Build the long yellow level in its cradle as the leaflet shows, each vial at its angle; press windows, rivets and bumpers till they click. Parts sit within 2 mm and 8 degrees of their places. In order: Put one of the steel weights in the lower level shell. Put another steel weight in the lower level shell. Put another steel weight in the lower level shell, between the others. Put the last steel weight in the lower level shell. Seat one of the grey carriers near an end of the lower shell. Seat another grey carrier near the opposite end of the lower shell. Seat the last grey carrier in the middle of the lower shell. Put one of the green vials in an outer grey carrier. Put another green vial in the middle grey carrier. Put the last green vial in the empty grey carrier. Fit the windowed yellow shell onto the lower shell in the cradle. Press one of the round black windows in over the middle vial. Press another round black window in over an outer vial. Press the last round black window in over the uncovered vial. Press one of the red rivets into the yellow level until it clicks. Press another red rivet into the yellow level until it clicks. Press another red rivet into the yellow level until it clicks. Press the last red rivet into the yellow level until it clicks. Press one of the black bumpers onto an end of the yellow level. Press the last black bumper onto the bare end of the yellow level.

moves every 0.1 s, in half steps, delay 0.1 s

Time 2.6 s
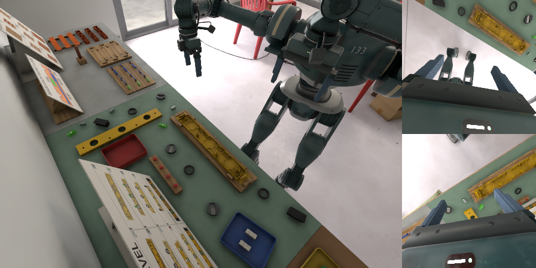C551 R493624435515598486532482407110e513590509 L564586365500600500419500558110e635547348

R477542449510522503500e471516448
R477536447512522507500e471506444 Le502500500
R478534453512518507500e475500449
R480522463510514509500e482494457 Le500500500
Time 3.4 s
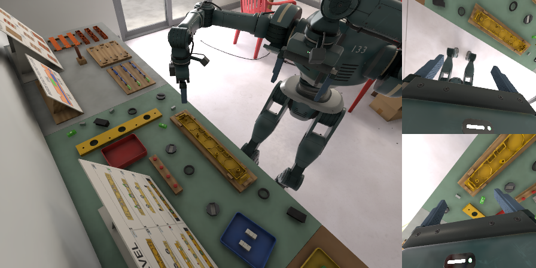C551 R484636419503600499509499400110e504590490 L564586365500600500419500558110e635547348

R492502492502504506500e497496488
Re498498494
R500500500
R500500500500500500500
hold
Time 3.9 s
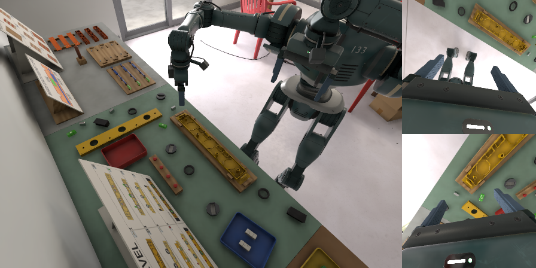C551 R483636417500600500507500400110e504589489 L564586365500600500419500558110e635547348

hold
B502499500
B507494502
B513488504
B520481505
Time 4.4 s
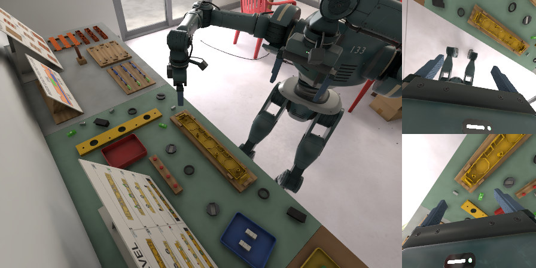C551 R479636416500600500508500400110e500589487 L561585363499600500418500558110e632547347

B527476506
B532472508
B535469509
B537467510
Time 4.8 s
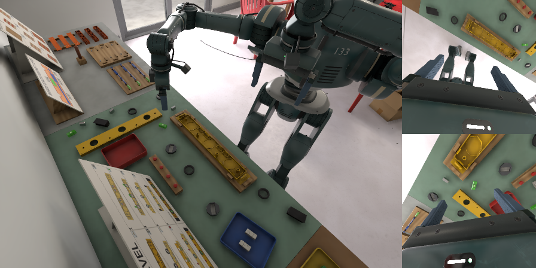C551 R462636408500600500510500400110e481589480 L545586358500600500417500556110e616547343

B538466510
B537468509
B535469509
B531472508
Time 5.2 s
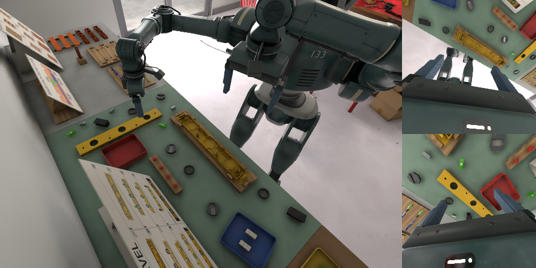C551 R441636398500600500513500401110e458589470 L526586350500600500415500553110e598547338

B526476507
B521482505
B515487504
B508493502
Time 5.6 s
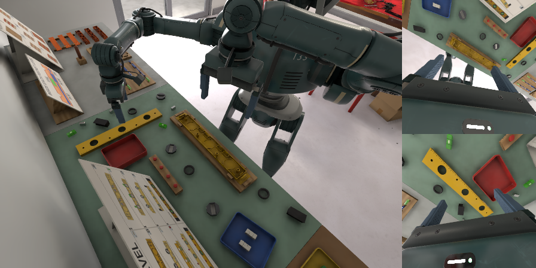C551 R429637392500600500515500401110e445589465 L514586346500600500415500552110e587547334

hold
hold
hold
hold
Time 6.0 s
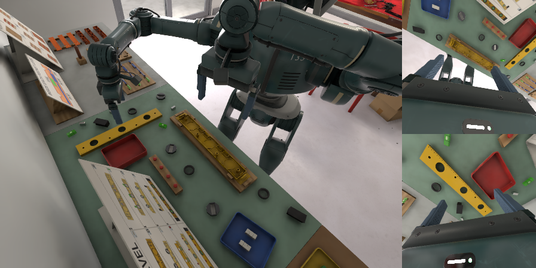C551 R429636392500600500515500401110e444589464 L514586346500600500415500552110e586547334

hold
R484506505
R463514510500500502500
R437526515500500506500
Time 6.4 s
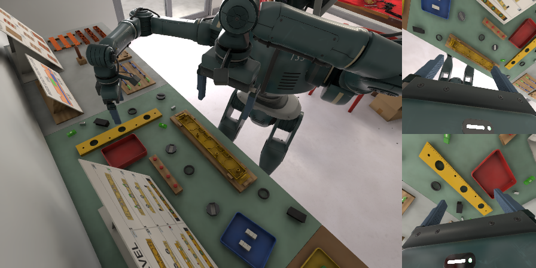C551 R425638393500600500515500401110e444590465 L514586345500600500415500552110e586547334

R415534520500500508500
R403540523498500508500
R397542525498500508460
R392546526500500508460
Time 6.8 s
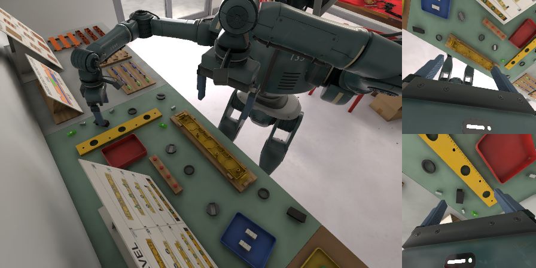C551 R404646398494600499515500401110e444592464 L514586345500600500415500552110e586547334

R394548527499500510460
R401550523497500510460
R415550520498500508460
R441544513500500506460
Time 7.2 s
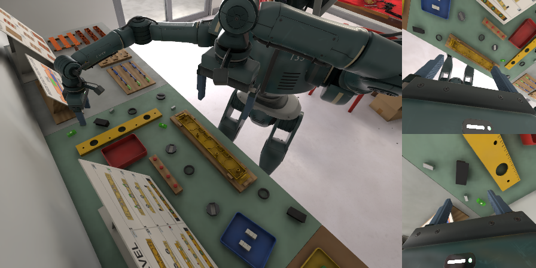C551 R383657404489599498515500401073e443595456 L514586345500600500415500552110e586547334

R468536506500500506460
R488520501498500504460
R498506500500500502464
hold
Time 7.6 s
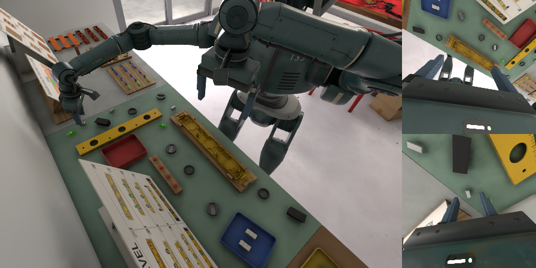C551 R379662405486599498515500401037e443597454 L514586345500600500415500552110e586547334

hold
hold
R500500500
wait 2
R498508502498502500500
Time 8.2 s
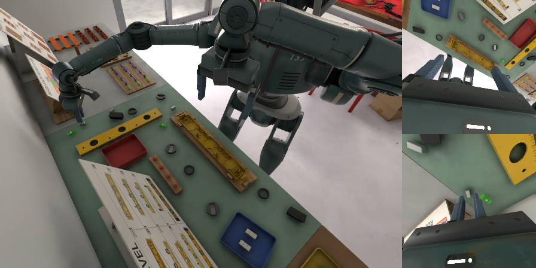C551 R379662405486599498515500401019e443597454 L514586345500600500415500552110e586547334

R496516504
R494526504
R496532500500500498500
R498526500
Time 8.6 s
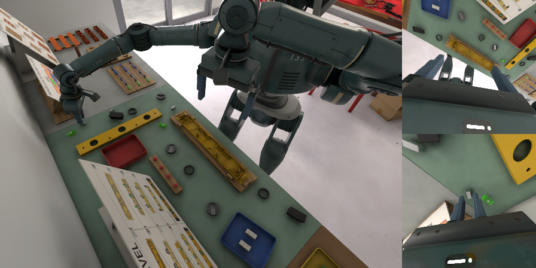C551 R378666406486599498514500401019e443599452 L514586346500600500415500552110e586547334

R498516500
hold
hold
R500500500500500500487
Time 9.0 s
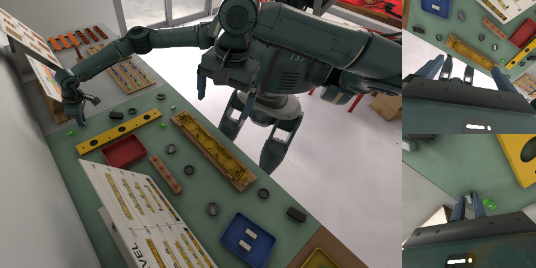C551 R378669406487599498514500401019e443600451 L514586345500600500415500552110e586547334

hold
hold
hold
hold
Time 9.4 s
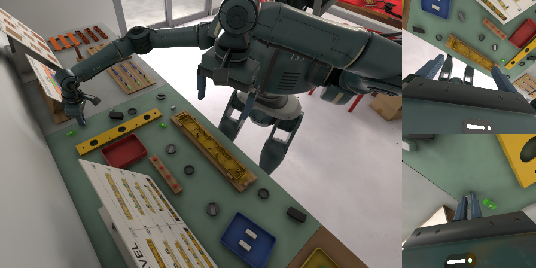C551 R378669406487599498514500401009e443600451 L514586345500600500415500552110e586547334

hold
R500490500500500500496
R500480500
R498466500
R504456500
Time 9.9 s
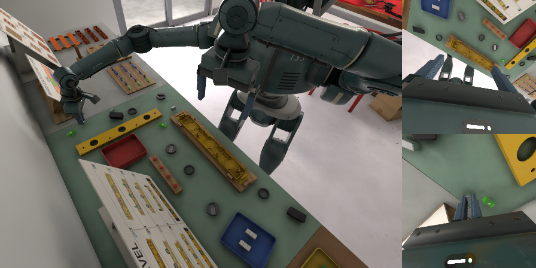C551 R378665406487599498514500401009e443599452 L514586345500600500415500552110e586547334

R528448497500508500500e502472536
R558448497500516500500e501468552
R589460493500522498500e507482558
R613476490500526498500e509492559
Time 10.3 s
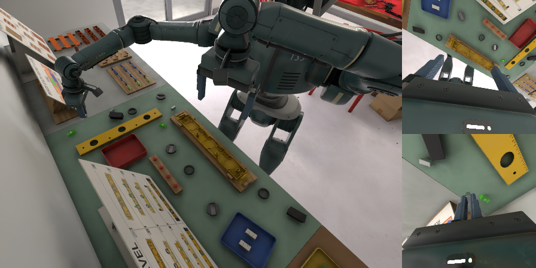C551 R390654404486599499503499400009e444593463 L514586345500600500415500552110e586547334

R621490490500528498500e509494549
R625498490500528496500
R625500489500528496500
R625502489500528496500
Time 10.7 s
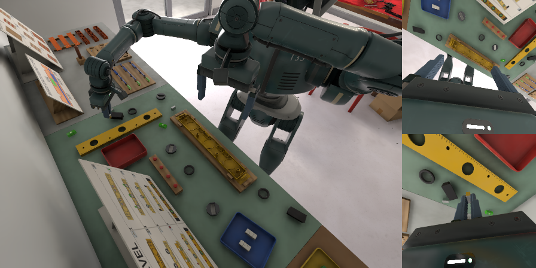C551 R417653401487599501482499402009e446593472 L514586345500600500415500552110e586547334

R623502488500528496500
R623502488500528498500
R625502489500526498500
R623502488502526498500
